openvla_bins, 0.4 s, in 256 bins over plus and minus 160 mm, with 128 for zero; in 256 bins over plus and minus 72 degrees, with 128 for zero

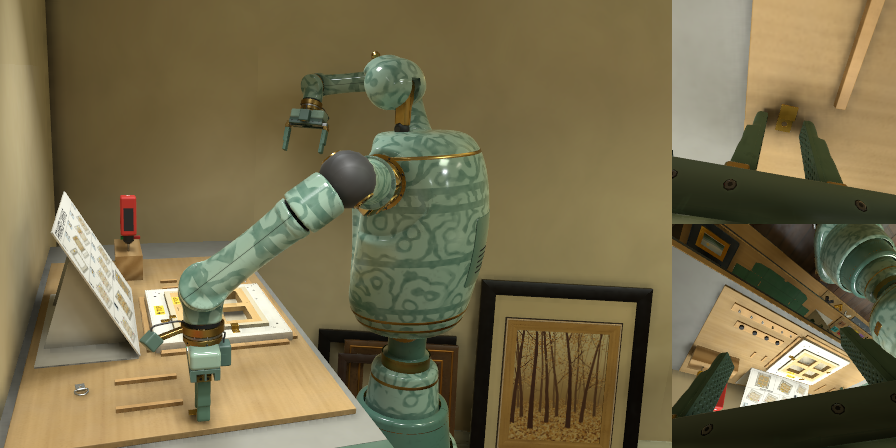R -104 -238 1954, -18 97 -15, 94 12 -32, 110. L -224 306 1043, -5 97 22, -28 -22 93, 34. Base. Camera 1450, 5 -97 -22

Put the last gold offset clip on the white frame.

128 128 128 128 128 128 255 128 132 129 128 128 128 79 128 128 128
